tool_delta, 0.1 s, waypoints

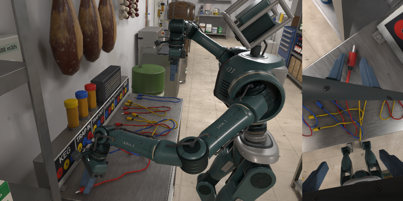R 113 327 1014, 0 100 0, 19 0 98, 110. L -215 625 624, -35 91 -21, -52 -1 86, 32. Base. Camera 647, 1 42 91, 100 -3 0

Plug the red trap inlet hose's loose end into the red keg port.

L498500504501502499500 B500500500
